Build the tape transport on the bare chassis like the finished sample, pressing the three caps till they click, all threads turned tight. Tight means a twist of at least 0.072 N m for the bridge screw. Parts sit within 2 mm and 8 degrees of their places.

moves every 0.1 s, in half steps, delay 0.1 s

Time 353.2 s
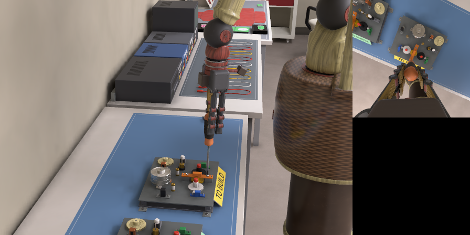C524 R527660592497600497461502592032e576501618

R498496504500430500500
R500496502502464500500
hold
R504496502500498502500
hold
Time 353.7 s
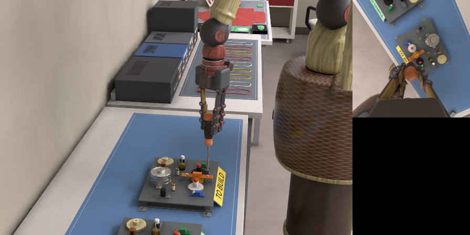C524 R526660592499600496421501561032e575501619

hold
hold
R502496502
hold
R504496502
hold
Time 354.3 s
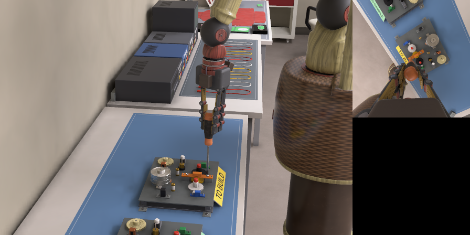C524 R526660593498600496420501561032e576501619

R504498502
R502500502
R502504502
R504506502500504500500
R506502500500530500500
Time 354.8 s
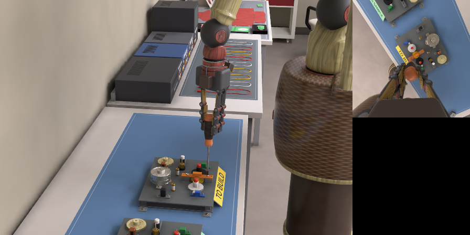C524 R526661593498600496421501561032e575502619

R508498498498558500500
R508498496498576500500
R508498494498582500500
R508498492498584500500
R506498494498578500500
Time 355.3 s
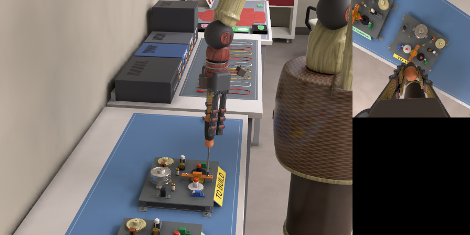C524 R527662592496600497467501594032e576501618

R504498496498550500500
hold
hold
hold
R504498498500524500500
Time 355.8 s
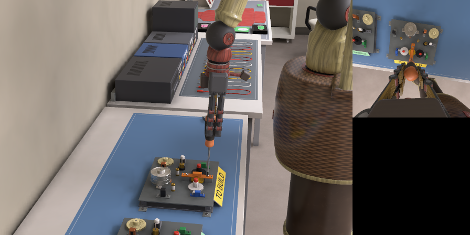C524 R528662591495600498496502600032e576501617

R504498496500550500500
R504498494498562500500
R504498496498558500500
R504498498498536500500
R504498500498514500500
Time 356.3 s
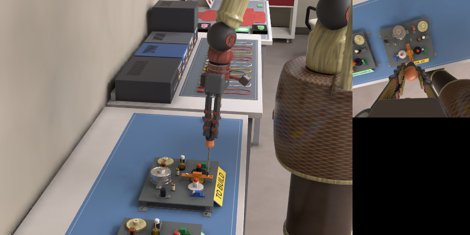C524 R528662590495600501538502592032e577502615

hold
hold
R502498498498524500500
R500498496498550500500
R500498494498560500500
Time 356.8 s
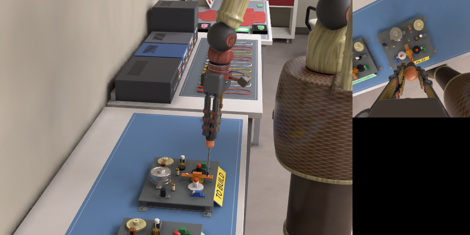C524 R528662589495600501551502586032e577502615

R500498496498558500500
R502498498498538500500
hold
hold
hold
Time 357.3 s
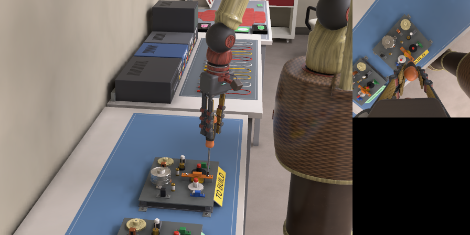C524 R527662588495600502577502564032e577502614

R500498498500524500500
R498498496500550500500
R498498496498562500500
R498498498498558502500
R500498500498538502500
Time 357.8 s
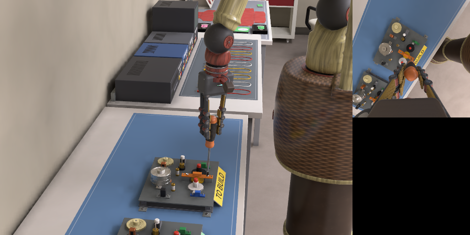C524 R526662587497600504593502536032e576503613

hold
hold
hold
R500498500500528500500
R498498500500552500500
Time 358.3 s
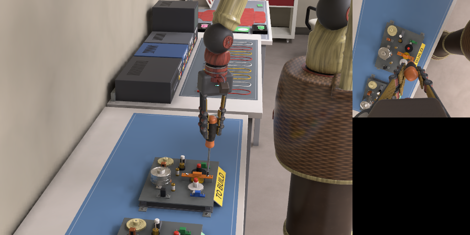C524 R526662587497600504597502524032e576503613

R496498500500564502500
R498498502498560502500
R500498502498540502500
hold
hold
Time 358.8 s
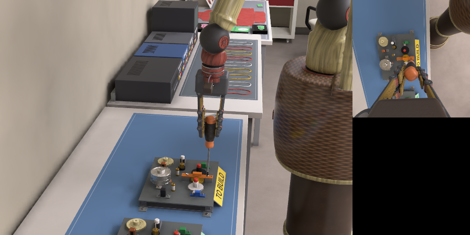C524 R525662587499600504598502481032e575504613

hold
R502482500
R500466504
R487446515504502500500
R468430531508502498500
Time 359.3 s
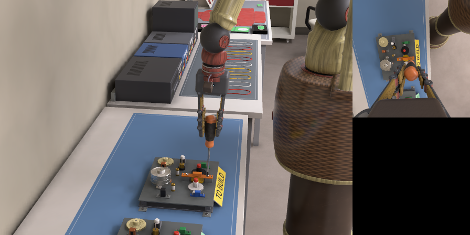C524 R524659588498600504598503480032e576504614

R449456558512500497500
R422478578514498495500
R408490588518498495500
R407494592520498497500
R411496592520496497500
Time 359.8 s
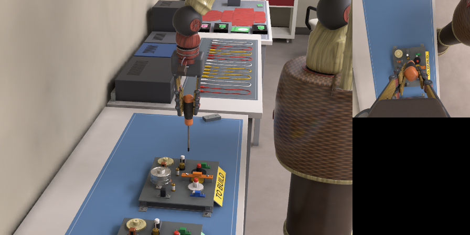C524 R506651605503599516598501481032e570503620

R415496592518496497500
R415496592518496499500
R413496592520496499500
R413506592520496499500
R414520588518498497500
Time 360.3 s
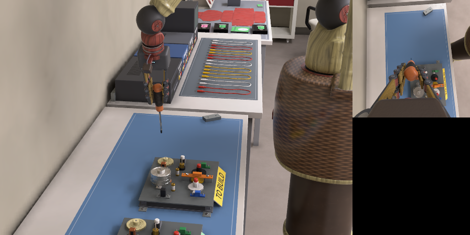C524 R483651629505595531599500483032e555511625

R428546575516498499500
R443566559514496501500
R470576537
R489570515504498502500
R502552504
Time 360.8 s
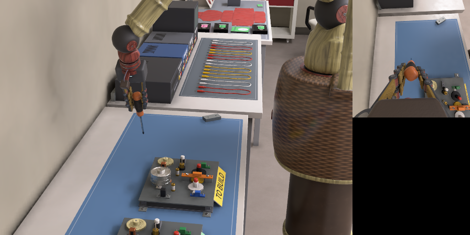C524 R467666644507591541599499484032e539529629

R504534502
R502514500
hold
hold
hold
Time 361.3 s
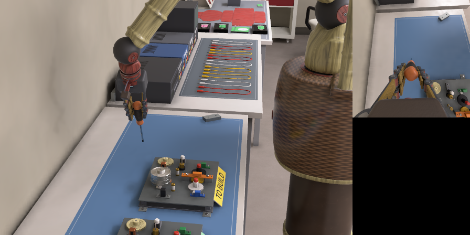C524 R467673644506591542599500485032e536535628

R504504502
R504512500
R502518492496500498500
R499518480490500498500
R498522466482500497500
R496530456476500497500
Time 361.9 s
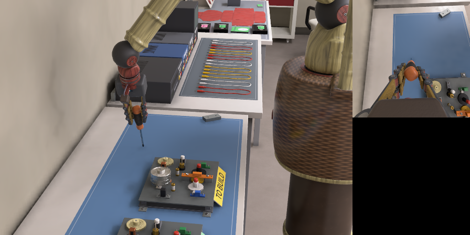C524 R467676642508592539599498485032e535537628

R498538454474500495500
R496542458472502495500
R496546462472502497500
R498548466472502497500
R499552470472502497500
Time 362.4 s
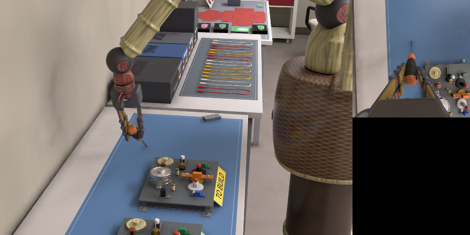C524 R465687631512598519598491485032e530544629

R499552474474504497500
R501548480478504497500
R501542484484502497500
R500534490490500498500
R502524494494500498500
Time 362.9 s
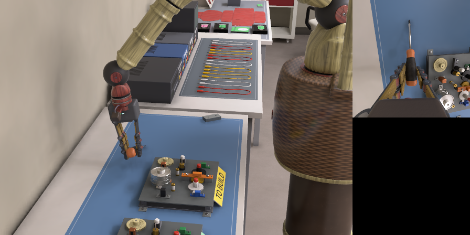C524 R464700624516599500598484485029e526556633

R504520496498500498500
R504518498498500498500
R504516498
R500510500
R502504500498500500500
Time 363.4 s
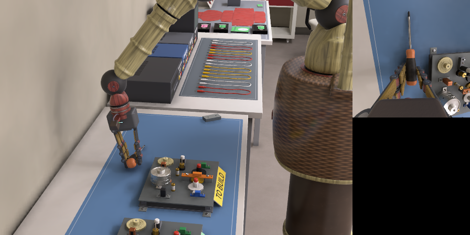C524 R464707623519598498597481485028e524562632

hold
hold
hold
R502496500498500500520
hold
hold
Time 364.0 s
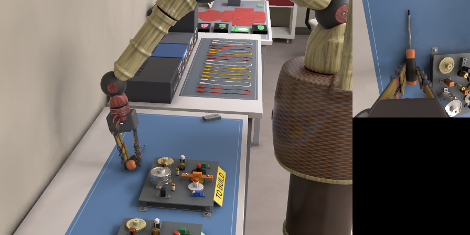C524 R464708622519598498597481485028e523563632

hold
R504496502
R504496502
hold
hold
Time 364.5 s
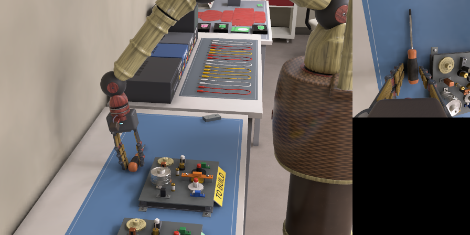C524 R464708622519598497597481485048e523563633

R502488502
R502472502
R502448500
R504426500
R504414500
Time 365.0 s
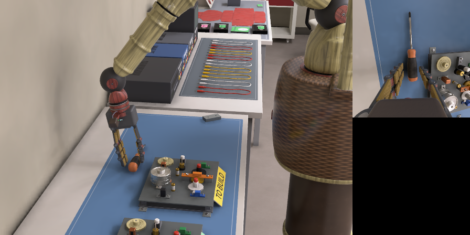C524 R463703622519598497597481485048e524559633

R504412502
R504418502
R500424502
R502440500
R502456500
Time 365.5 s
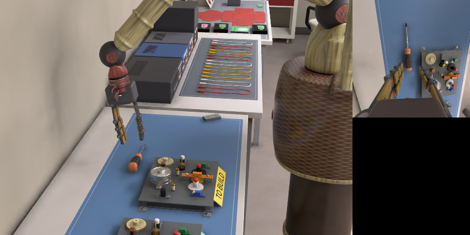C524 R464682623519598497597481485048e529543633

R504476500
R502488502
Re486504499
hold
R504496500
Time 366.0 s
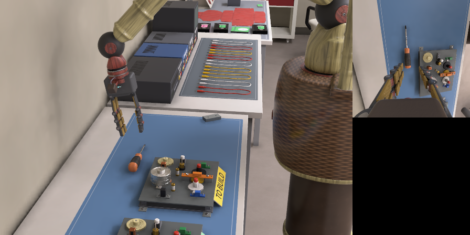C524 R463676622519598497597481485048e530540633

hold
hold
hold
hold
R504496502
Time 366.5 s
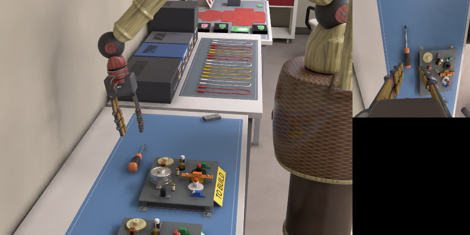C524 R464676622519598497597481485048e530539633

hold
hold
R504496500
hold
hold
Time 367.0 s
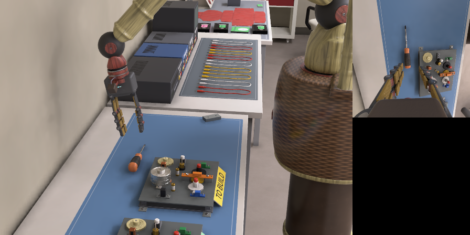C524 R464676622519598497597481485048e530539633

done
